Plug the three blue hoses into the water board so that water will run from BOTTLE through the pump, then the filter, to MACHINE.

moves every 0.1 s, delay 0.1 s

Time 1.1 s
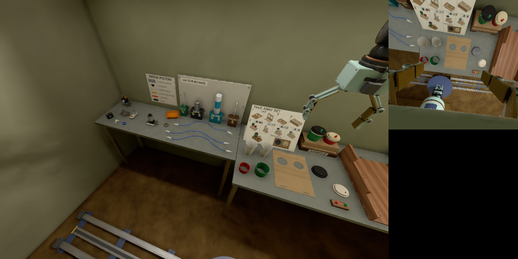C544 R645601368500600500595500467176e591454283

hold
B500503500
B500510500
B500519500
B500530500
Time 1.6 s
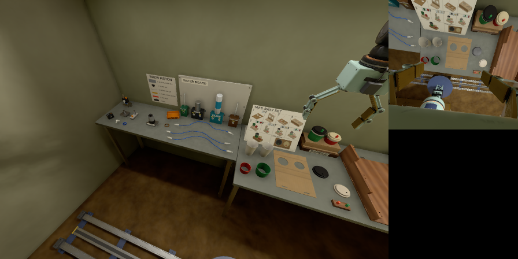C544 R645601368499600500595501467176e592454283

B500539501
B500547501
B500553500
B500558500
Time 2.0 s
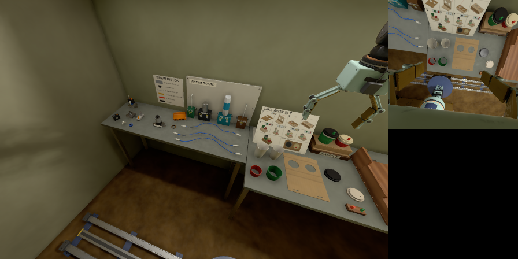C544 R645601368500600500595500467176e591454284

B501562501
B501565501
B500565500
B500564500
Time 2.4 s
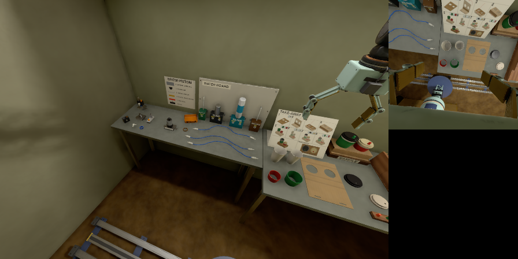C544 R646601368500600500595500467176e592454284

B500562501
B500558501
B501553500
B501546500
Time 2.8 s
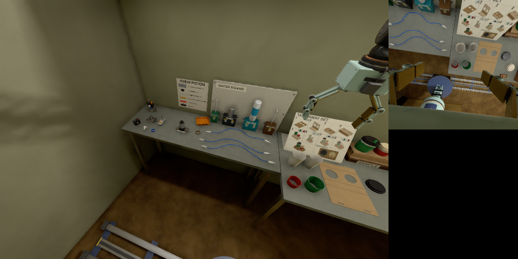C544 R646601368500600500595500467176e594454283

B500538500
B500529501
B500520500
B500510500
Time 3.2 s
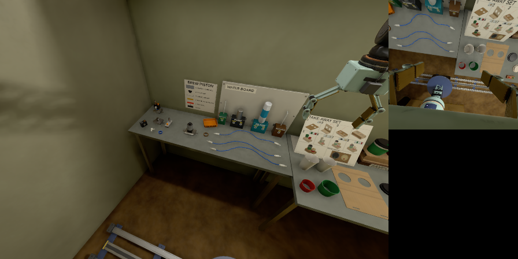C544 R646601368500600500595500467176e592454283

hold
hold
hold
hold
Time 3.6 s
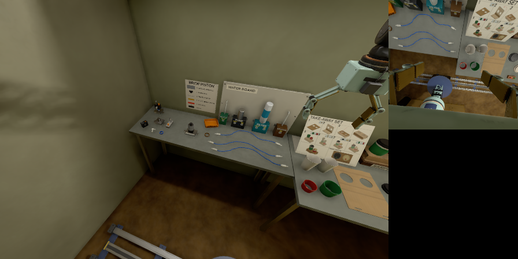C544 R645601368500600500595500467176e591454284

hold
R492506507501493500460
R482512516502486499460
R472520524503484499460
R466524529503484499460
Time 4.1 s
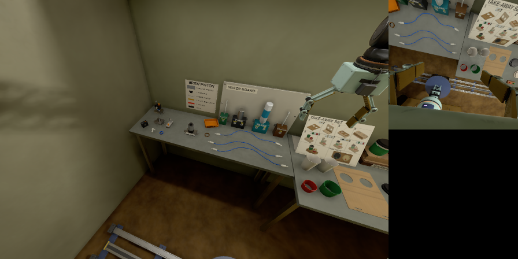C544 R642604371500600501597500477170e590454285

R464526531503484500460
R464526532504484501460
R464526531504484501460
R464527532505483501460
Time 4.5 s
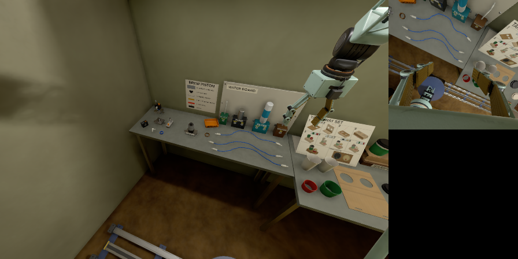C544 R627614384500600504600500501123e587458295

R463527532505483501460
R464526530504484502460
R464527531504484502460
R465528531504484502470
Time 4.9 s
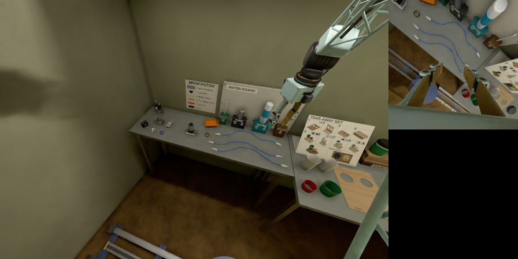C544 R612626397498600508597499526066e583464307

R465528531505484502500
R465528532505483503500
R465528531504483503500
R465528530504484503500
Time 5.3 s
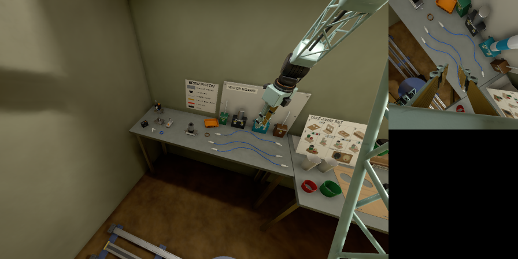C544 R597638410494599511587500548036e579471320

R465529531504484503500
R465529530504484503500
R465530531504484504500
R465530530504484504500
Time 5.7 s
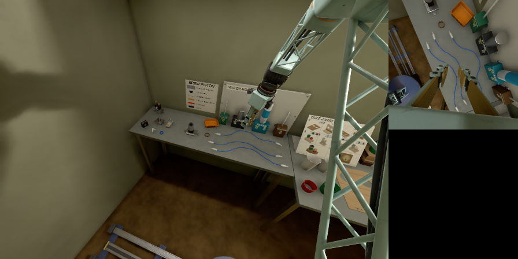C544 R582650423489599512573500568036e575482333

R467531529504484503500
R466532529503483503500
R467533529503483504500
R468535529503484504500
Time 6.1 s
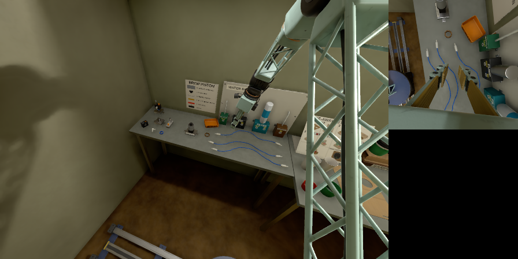C544 R567664436482598511554501584036e571495347

R470537527503484504500
R472537525504485504500
R479535518503487504500
R488528510503490503500
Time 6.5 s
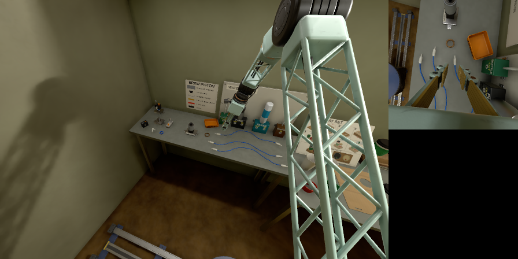C544 R553681448475597506530501595036e566516362

R496516505502494502500
R499505502502498502500
hold
hold
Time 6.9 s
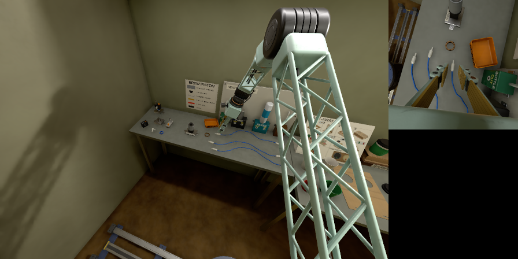C544 R551687450472596505522501598036e566520365

hold
hold
hold
R501500500
hold
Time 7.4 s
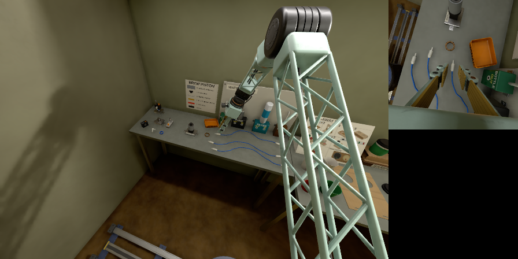C544 R551687450472596506522500597036e567520364

hold
hold
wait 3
R498515500
R496528499
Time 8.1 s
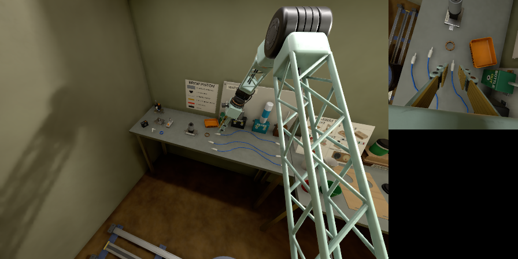C544 R551687450472596507523500597036e567520364

R497531500
R499519500
R501510500
R500507500
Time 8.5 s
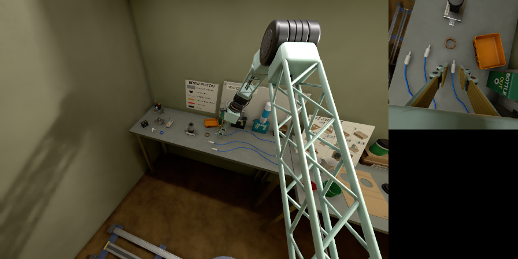C544 R550697450472596506522500597036e567527368

hold
R500501500500499499500
hold
R500501500500500500500
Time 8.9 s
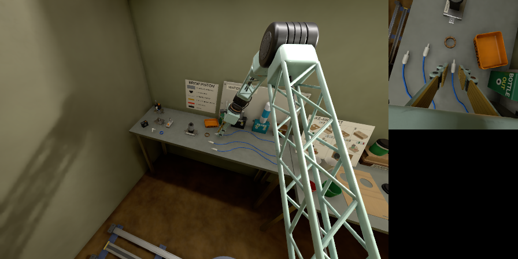C544 R550699450472596506522500598036e566528369

hold
hold
R500500500500500500490
R500500500500500500490
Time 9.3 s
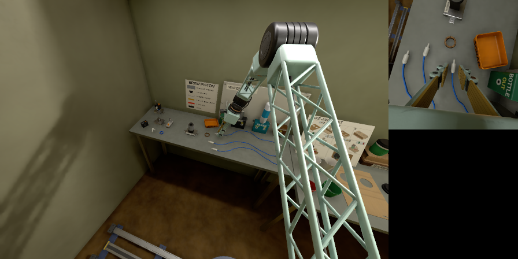C544 R550699450472596506522500598036e567528369

R500499500500500500490
R500499500500500500468
hold
hold
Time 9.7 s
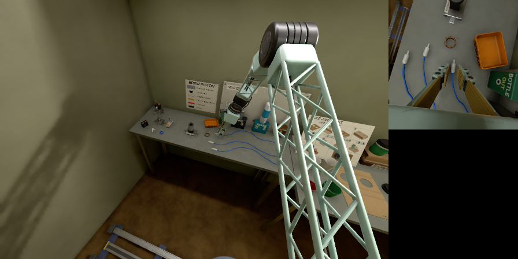C544 R550699450472596506522500598026e567528369

hold
hold
R500495500500504500500
R500489500500508500500
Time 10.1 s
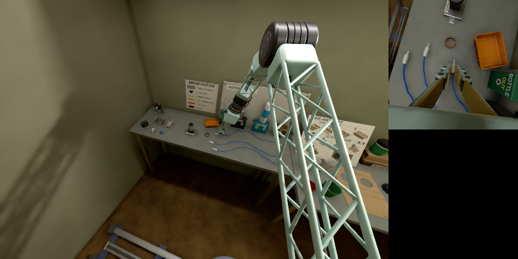C544 R550699450472596506523500597013e567528368

R500485500500513500500
R500486500500517500500
R500487501500518500500
R500486501500518500500
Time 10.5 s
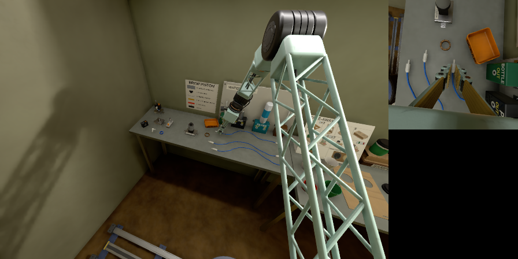C544 R550693450474596513543500590013e566521365

R500487502499518500500
R500487502499518499500
R500487503499518499500
R500487503500518499500
